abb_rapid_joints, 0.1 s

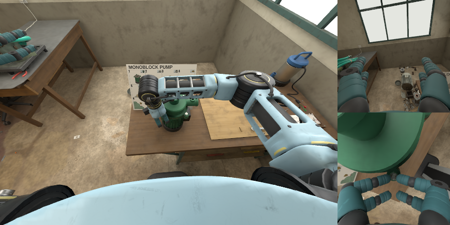R joints 79 12 -91 99 -106 93 64, 401 19 191, 9 -9 -99, -92 -39 -4, 9, tips 19 -13 109, 19 12 109, -19 12 109, -19 -12 109. L joints -7 47 47 137 -128 60 -83, 477 426 527, 100 4 -7, 3 -99 -14, 112, tips 19 66 131, 19 -66 131, -19 -66 131, -19 66 131. Torso joints 768. Base. Camera 122 -3 674, 53 -4 -84, -8 -100 0
T_ROB_R: MoveAbsJ [79.1,11.9,-91.1,99.2,-106.3,93.2,64.3], vmax, fine, tool0;
T_ROB_R: g_MoveTo 8.5;
T_ROB_R: Set_thumb [18.6,-12.6,108.9];
T_ROB_R: Set_index [18.6,12.1,108.9];
T_ROB_R: Set_middle [-18.6,11.9,108.6];
T_ROB_R: Set_ring [-18.6,-12.2,108.7];
T_ROB_L: MoveAbsJ [-7.1,47.3,47.0,137.0,-127.8,59.9,-83.1], vmax, fine, tool0;
T_ROB_L: g_MoveTo 111.7;
T_ROB_L: Set_thumb [18.6,66.1,131.0];
T_ROB_L: Set_index [18.6,-66.1,131.0];
T_ROB_L: Set_middle [-18.6,-66.1,131.0];
T_ROB_L: Set_ring [-18.6,66.1,131.0];
Set_torso [768.4];
Set_base [0.0,0.0,0.0];

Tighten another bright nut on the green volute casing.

T_ROB_R: MoveAbsJ [81.5,13.7,-93.5,102.5,-104.6,91.3,32.7], vmax, fine, tool0;
T_ROB_R: g_MoveTo 8.6;
T_ROB_R: Set_thumb [18.6,-12.9,108.9];
T_ROB_R: Set_index [18.6,12.4,108.9];
T_ROB_R: Set_middle [-18.6,12.1,108.5];
T_ROB_R: Set_ring [-18.6,-12.6,108.6];
T_ROB_L: Set_index [18.6,-66.2,131.0];
T_ROB_L: Set_middle [-18.6,-66.2,131.0];
